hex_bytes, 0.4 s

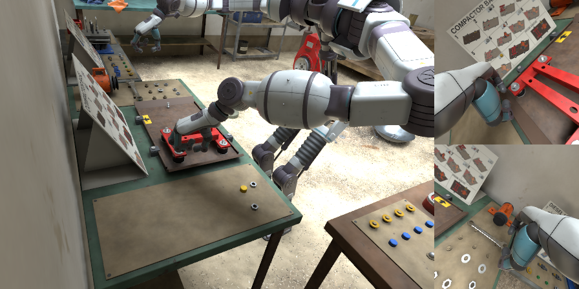R -287 430 1328, -1 100 0, -85 0 -53, 23, tips 24 28 133, 25 88 135, 9 54 93. L -27 541 719, 0 100 0, 99 0 14, 11, tips 24 -36 133, 26 -80 135, 8 -54 93. Base. Camera 608, 7 57 82, 99 -12 0

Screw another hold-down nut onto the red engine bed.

800800800800800800CEE8008008008008008008008008005D9A288187EC7F44A3DE68018307F97F17C7801800800800800800800
